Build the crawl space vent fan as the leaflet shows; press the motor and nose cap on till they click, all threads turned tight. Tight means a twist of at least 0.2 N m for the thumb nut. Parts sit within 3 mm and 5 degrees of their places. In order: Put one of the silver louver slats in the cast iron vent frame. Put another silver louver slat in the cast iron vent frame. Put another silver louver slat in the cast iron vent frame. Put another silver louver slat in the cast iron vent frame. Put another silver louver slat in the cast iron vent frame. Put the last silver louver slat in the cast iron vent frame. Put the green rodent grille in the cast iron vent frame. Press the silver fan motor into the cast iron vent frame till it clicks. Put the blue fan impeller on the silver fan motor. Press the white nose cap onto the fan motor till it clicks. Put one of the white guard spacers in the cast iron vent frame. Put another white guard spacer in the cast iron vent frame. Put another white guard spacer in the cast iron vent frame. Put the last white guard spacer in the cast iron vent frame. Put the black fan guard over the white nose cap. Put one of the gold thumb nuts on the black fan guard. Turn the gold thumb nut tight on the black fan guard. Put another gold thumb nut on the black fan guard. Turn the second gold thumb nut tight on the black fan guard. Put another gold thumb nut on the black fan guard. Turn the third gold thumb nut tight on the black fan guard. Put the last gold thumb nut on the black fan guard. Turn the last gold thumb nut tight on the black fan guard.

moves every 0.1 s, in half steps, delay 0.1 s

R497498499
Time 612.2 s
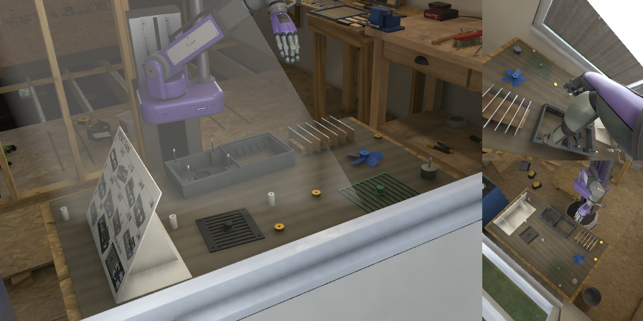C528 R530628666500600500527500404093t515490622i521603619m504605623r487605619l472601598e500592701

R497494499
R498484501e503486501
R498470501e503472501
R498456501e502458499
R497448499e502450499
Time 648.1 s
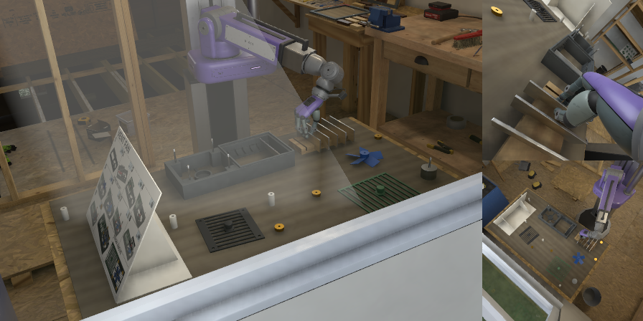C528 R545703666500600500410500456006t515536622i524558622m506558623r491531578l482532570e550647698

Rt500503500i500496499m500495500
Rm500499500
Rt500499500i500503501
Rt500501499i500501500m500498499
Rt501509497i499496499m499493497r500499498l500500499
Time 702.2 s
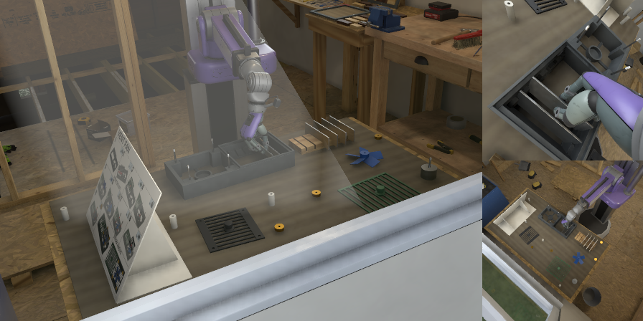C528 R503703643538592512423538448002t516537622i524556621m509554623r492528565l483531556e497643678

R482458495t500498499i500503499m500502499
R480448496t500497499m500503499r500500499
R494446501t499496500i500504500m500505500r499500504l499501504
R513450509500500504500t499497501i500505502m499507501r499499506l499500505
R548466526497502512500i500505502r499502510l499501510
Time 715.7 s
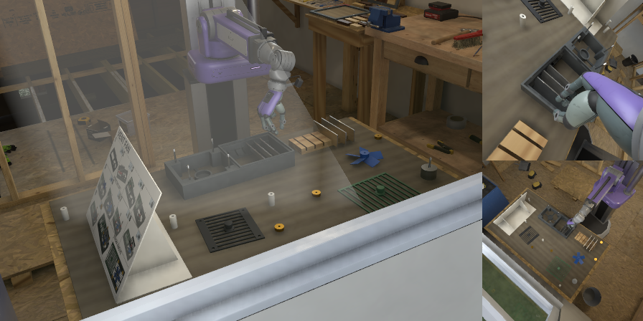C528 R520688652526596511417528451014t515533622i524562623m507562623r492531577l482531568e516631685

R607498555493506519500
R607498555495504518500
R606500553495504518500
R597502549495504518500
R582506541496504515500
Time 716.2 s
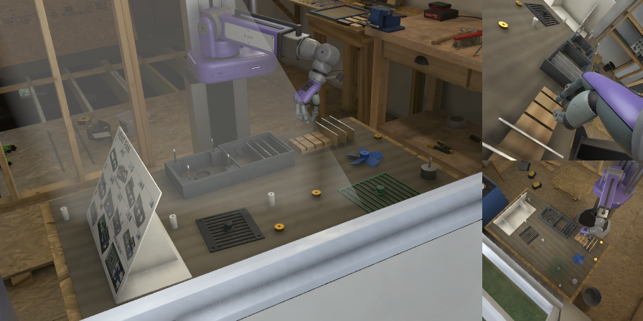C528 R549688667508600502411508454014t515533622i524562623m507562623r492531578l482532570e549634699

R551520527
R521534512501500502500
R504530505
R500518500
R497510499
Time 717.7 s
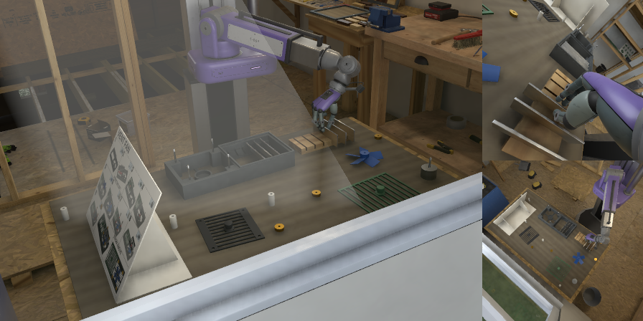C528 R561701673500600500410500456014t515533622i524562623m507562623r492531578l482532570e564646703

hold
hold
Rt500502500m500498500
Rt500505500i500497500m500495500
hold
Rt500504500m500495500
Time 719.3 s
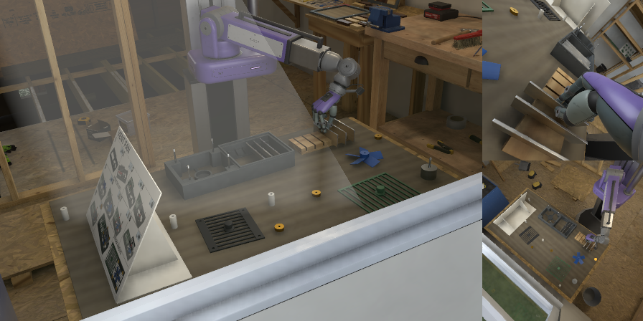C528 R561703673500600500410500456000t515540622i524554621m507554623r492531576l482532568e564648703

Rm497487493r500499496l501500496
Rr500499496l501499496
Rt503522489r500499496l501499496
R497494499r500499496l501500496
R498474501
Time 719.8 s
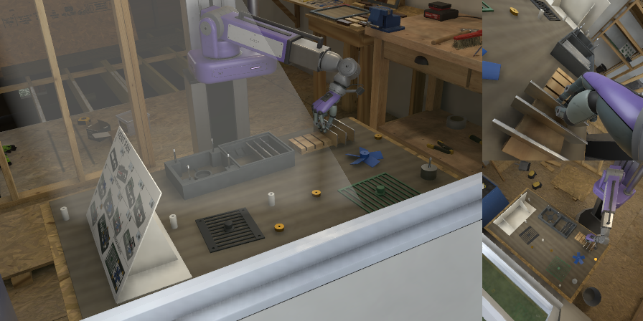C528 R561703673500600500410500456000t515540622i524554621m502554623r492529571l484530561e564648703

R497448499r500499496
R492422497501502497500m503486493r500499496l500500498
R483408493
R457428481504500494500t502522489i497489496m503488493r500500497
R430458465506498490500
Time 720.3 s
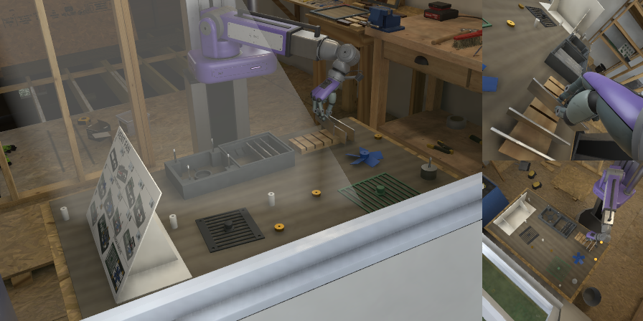C528 R560687672501600500410501457000t516540622i524555621m502552622r492528566l484530557e562635702

R407482454507498488500
R397494447509500487500t500522489i498487495r500501498l500501500
R392498446509500487500
R392500446507500488500
R393500447507500488500
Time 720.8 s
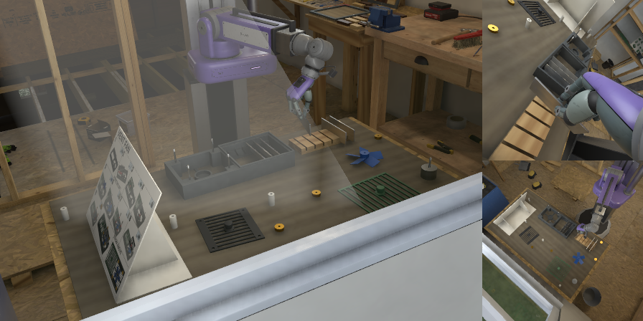C528 R537682660513599509411515457000t516540622i523555621m502551622r492529565l483531556e537627690

R393500447508500485500
R392498446508498485500t499522489m503488493r499500498
R391498444507498488500
R392500446507500488500
R395500448507500488500m500491496
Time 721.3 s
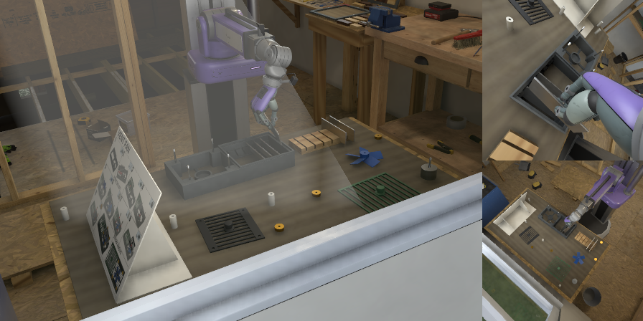C528 R509682645526595518415531458000t516540622i523555621m506552622r492529564l483531556e508625675

R404502453507500488500m499493497
R421508460506500490500
R448522474
R477532489502500499500t499522490i498489496m498490495
R493528499500500500500
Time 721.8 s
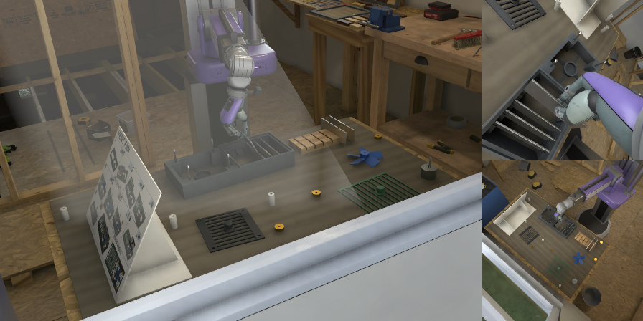C528 R486685634535590524419542460000t515540622i523554621m507553623r492529564l483531556e486627661

R498518501
R499508503t501522490m499488494
R501504502
hold
Ri498491497m496490495
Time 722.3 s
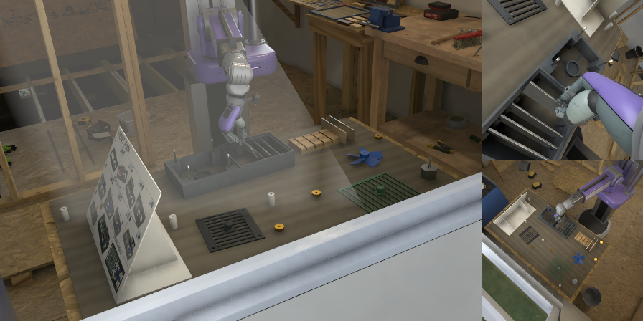C528 R486690633535590524419542460000t514540622i523553621m509553623r492529564l483531556e485631661

R498498501
hold
Rt503522489i499491497m498487493
hold
Rm500486492
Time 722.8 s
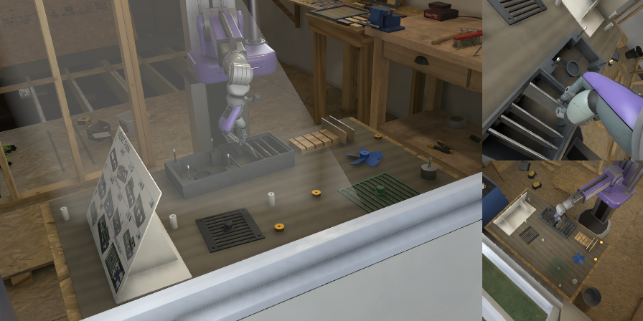C528 R486690633535590524419542460000t513540622i522553621m505554623r492529564l483531556e485631661

R498500501504502503500m503485491
R498500501508504503500
R498502501505504502500m499488494
R499504503
R501504502
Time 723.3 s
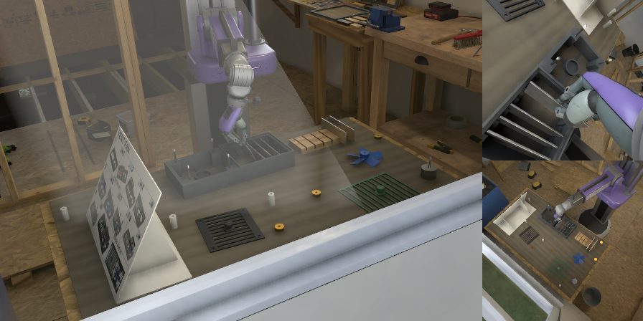C528 R486690633534590526417542464000t514539622i523553621m505553623r492529564l483531556e486631659

R503506501
R503506501
R504506500
R504508500
R504508503
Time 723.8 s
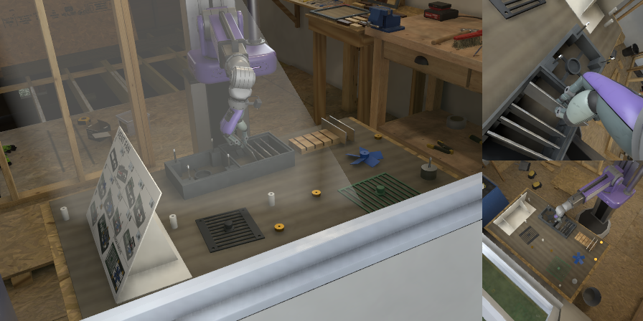C528 R487692634534590526417542464000t514540622i523553621m507553623r492529564l483531556e487633659

R502508504496502497500
R501508506494502496500
R501508506495502498500
R501508506495504498500
R501506506
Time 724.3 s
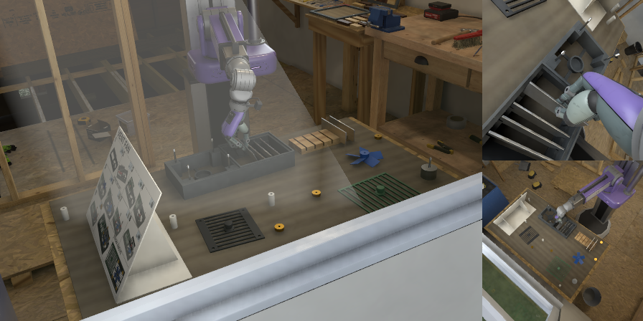C528 R488695634536590523417542463000t514540622i523553621m507553623r492529564l483531556e487635661

hold
hold
Rt503523489m498487493
hold
R500498500498498496500
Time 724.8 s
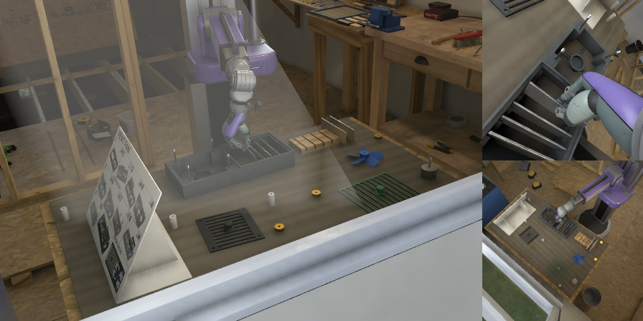C528 R488696635537590521417542464000t514540622i523553621m507553623r492529564l483531556e487636662

R500500500497496495500m499486492
R498502501497496495500
hold
R498500501499500498500t503523489m497489494
R501502502
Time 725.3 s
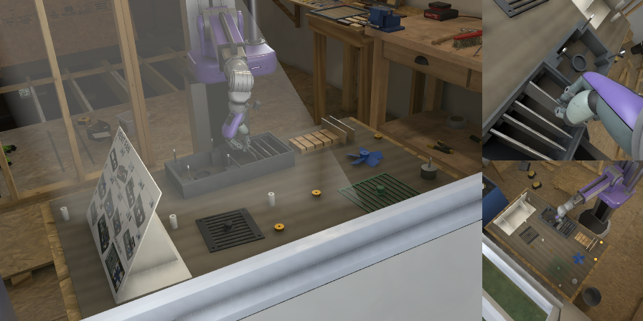C528 R488697635539589521419545461000t515539622i523553621m509553623r492529564l483531556e485637663

R501504502
R502506504
R504506503i498492497m497488493
R504508503
R502508504
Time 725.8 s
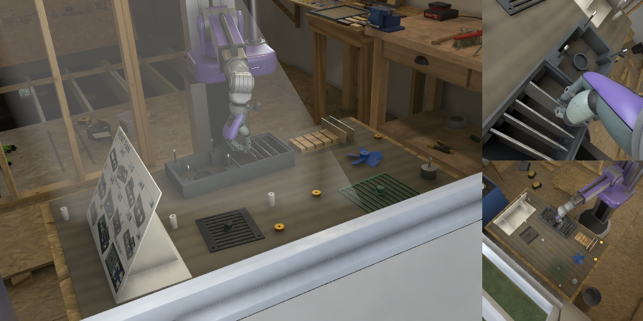C528 R489698635540589521419545461000t515539622i523553621m509553623r492529564l483531556e486638664

R502508504
R504508503
R503508501
R501506502t504523489i499493497m496487493
R502506504
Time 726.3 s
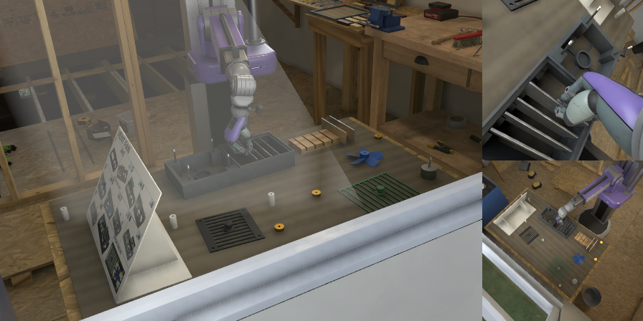C528 R490701636540589521419545461000t515539622i523553621m509553623r492529564l483531556e487640664

R504508503
R504508503
R503506501
R501502502
hold
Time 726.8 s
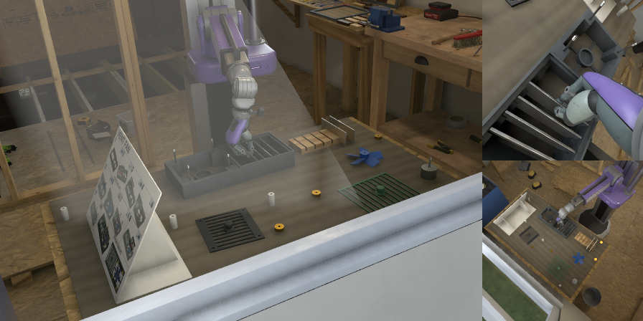C528 R491703636540589521419545462000t515539622i523553621m509553623r492529564l483531556e488642664

hold
hold
Rt505523489m496486492
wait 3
R498498501t503514495i499496499m498492496r500500499
R497496499t500501500i500499500m500499500r500500499
Rt500499500i500501500m500501500r500500499l499500500
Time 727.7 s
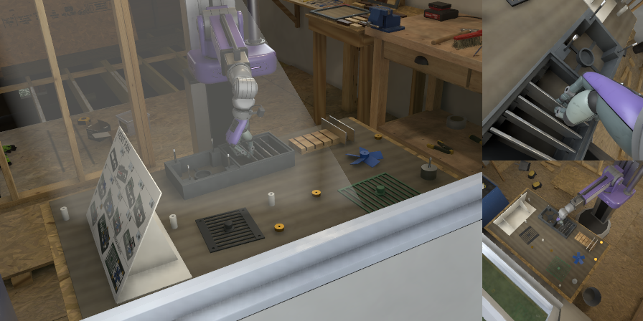C528 R491703636540589521419545461000t515539622i523553621m507553623r492529564l483531556e488642664

R496494500r499500500l499500500
R495488498t501500499i500501500m500501499r499500500l501500500
R492482497t501500499i500501500m500501499r500501500l501500500
R487470495t500496499i500505501m501505499r500500501l501500501
R484460494t500494500i500508502m500507500r500500505l500499505
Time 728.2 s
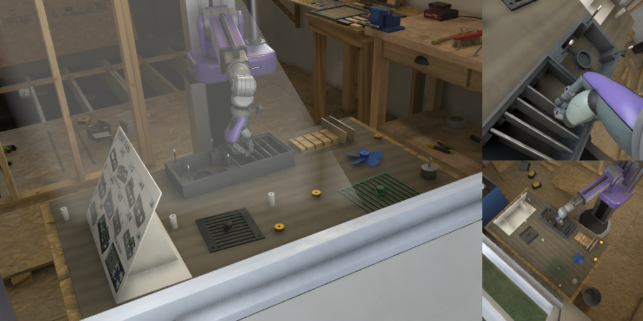C528 R490700635540589521419545461003t516537622i524555621m507555622r492529565l483531556e487640664

R493450499t500496500i500506501r500499506l500500510
R512446507499500503500m499503501r500502509l500499509
R548462526497500508500i500501500l500501508
R583478544494500512500m499500500r500502505l500501505
R604490554494500514500r500501503l500502504
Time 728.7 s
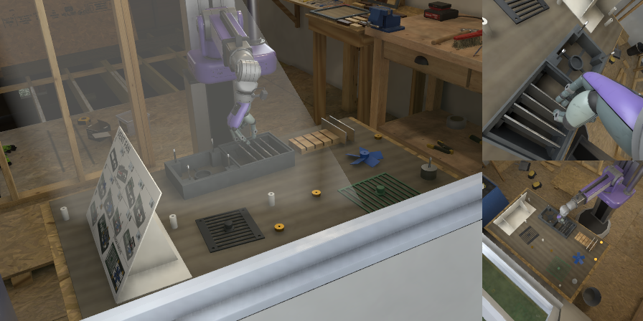C528 R495689638536591519417541461014t515533622i524562622m507562623r492530575l482531566e490631666

R609496556492500515500r500501502l500501502
R610498558492498515500l500501502
R610498558494498514500l500501502
R610498558494500514500
R609500556494500514500
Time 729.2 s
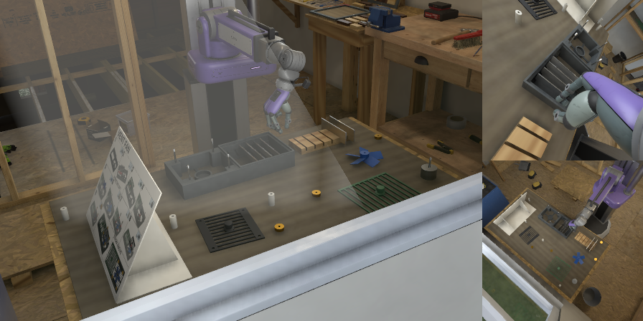C528 R525688654522597511413525458014t515533622i524562623m506562623r492532578l482532569e520631683

R609500556494500514500l500500501
R610500558494500514500
R609498556494500514500
R609498556494500514500
R598502551494500512500
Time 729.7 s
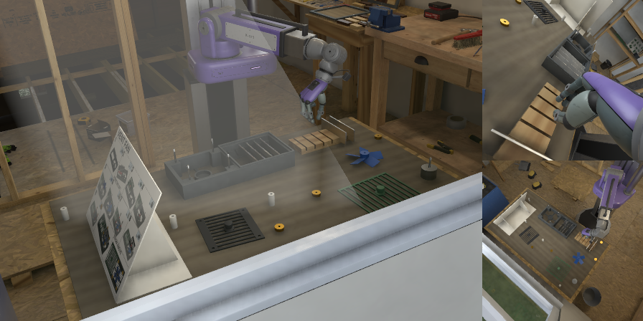C528 R554688669507600503410508457014t515533622i524562623m506562623r492532578l482532570e552634698

R580508541496500511500
R551522527
R524532513499498503500
R506528504
R501520502
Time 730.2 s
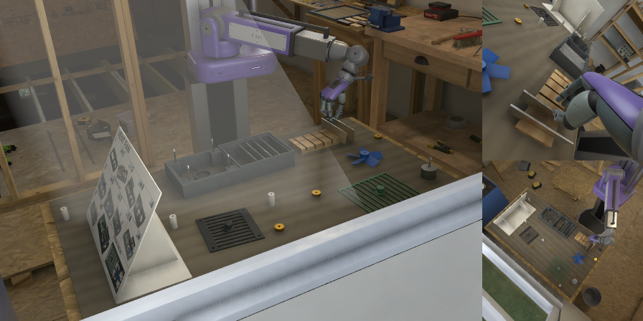C528 R569693677499600499410499456014t515533622i524562623m506562623r492532578l482532570e571639706

R498510501
R497504499
hold
hold
hold
R498506501
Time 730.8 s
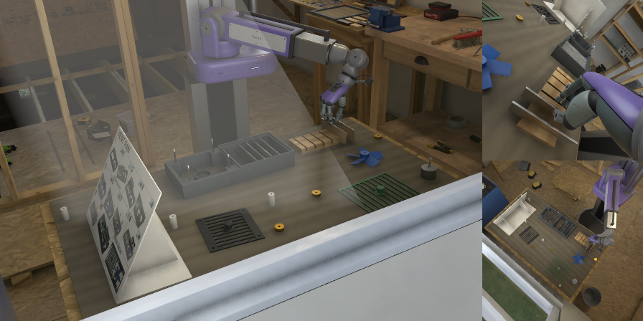C528 R569696677500600500410500456014t515533622i524562623m506562623r492532578l482532570e572642706

R498516501
R498520501
R497520499502502499500
R497516499
R499512498
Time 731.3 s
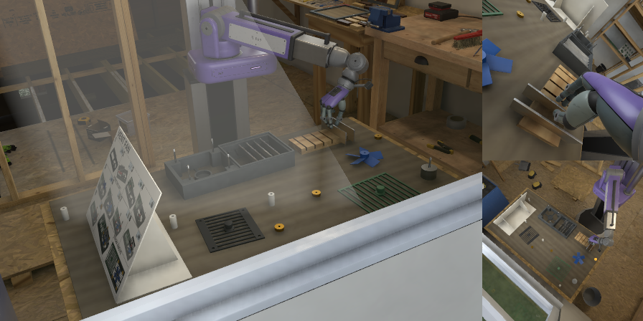C528 R569700677500600500410500456014t515533622i524562623m506562623r492532578l482532570e572646706

hold
R498500501
Rt500502500m500499500
Rt500505500i500497500m500495500
hold
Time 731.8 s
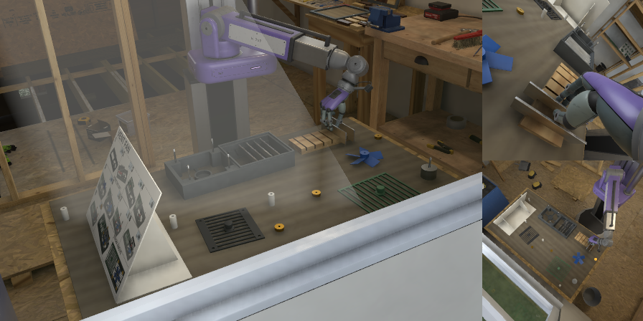C528 R569702677500600501410500457013t515533622i524562623m506561623r492532578l482532570e572647706

Rt499504500m500495500
Rt499504500i500497499m500495500
Rt500504500i500496499m500495500
Rt500504500m500495500
Rt500499500i500501501m500501500
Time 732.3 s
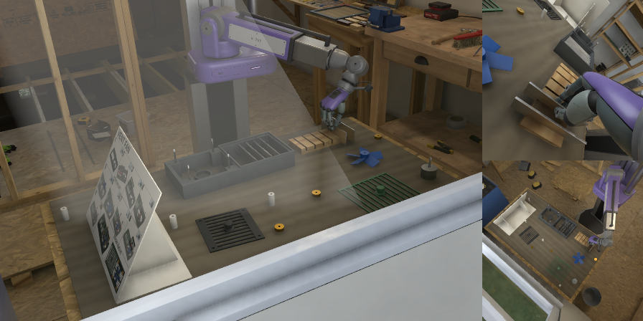C528 R569702677500600501410500457002t515538622i524557622m507555623r492532578l482532570e572647706

Rm500501499
Ri500501500
Ri500496499
Ri500497499
Ri500502500
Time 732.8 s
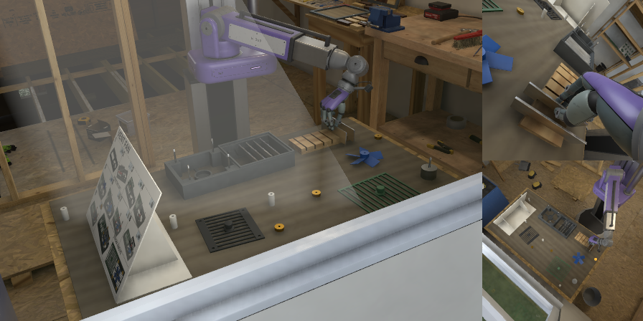C528 R569702677500600501410500457004t515537622i524556621m507556623r492532578l482532570e572647706

Ri500501500
Ri500503501
Ri500503501
Ri500502501
Ri500499500
Ri500496499
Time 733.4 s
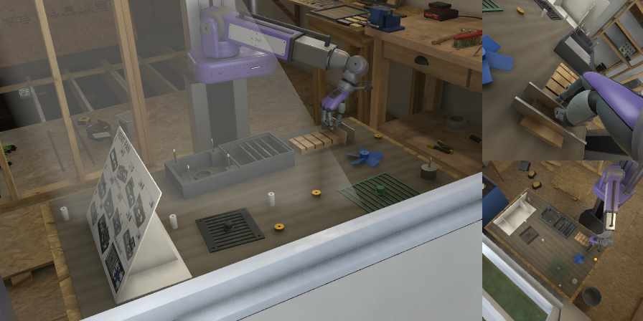C528 R569702677500600501410500457005t515537622i524560622m507556623r492532578l482532570e572647706

Ri500495499
Ri500496499
Ri500497499
Rt501505498i500499499m500498499
Rt502514495i499495499m499494498r500499497l501499498
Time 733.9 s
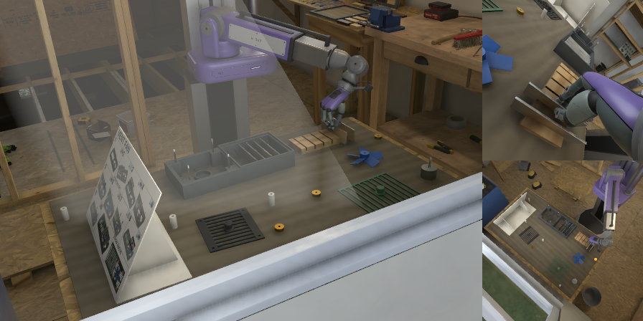C528 R569702677500600501410500457003t515537622i524554621m507556623r492532578l482532570e572647706

Rt503521490i498492497m499490495r500499496l501499496
Rt503522490i497490497m499489495l502499496
Ri497489496r500499496l502500496
Rt502520491r500499496l502500496
Rr500499496l501499496
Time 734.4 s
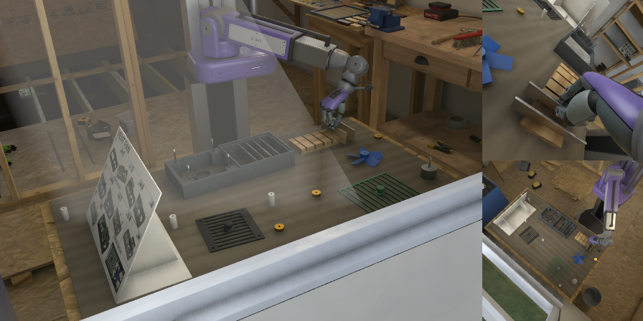C528 R569702677500600501410500457000t515540621i523554621m507554622r492531574l483531565e572647706

Rr500499496l501499496
Rr500499496l500499496
R498494501
R498472501m498489494r500499496l500500498
R497446499r500499496l500501498
R492422497
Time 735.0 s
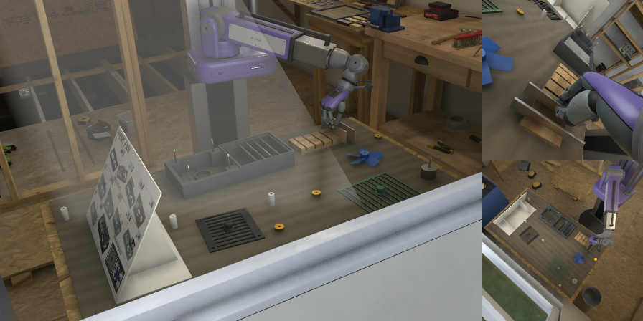C528 R569700677500600501410500457000t515540621i523554621m507554622r492529568l483530559e572645706

R480410492501500497500r500500496
R452428479504500494500
R425458463505500491500
R403482451506500490500
R394494447507498488500
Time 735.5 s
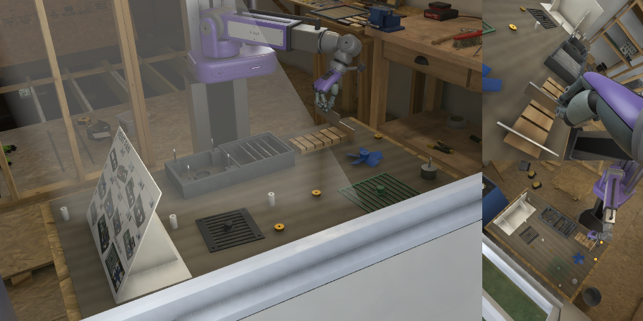C528 R560682672504600503410505457000t515540621i523554621m506554622r492528565l483531557e561629702

R390500446507500488500
R389500445508500489500
R389498445508500489500
R389498445506500488500
R390500446506500488500
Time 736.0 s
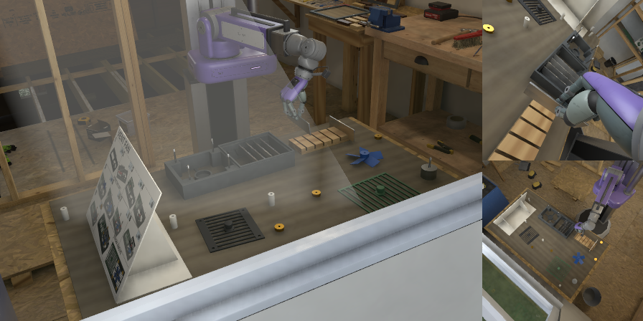C528 R532681657516598512412519457000t515540621i523554621m506554622r492528565l483531557e532626687

R389500445507500488500
R389500445507500488500
R388498443506500490500
R389498445506498490500
R392500446507498488500t502520491
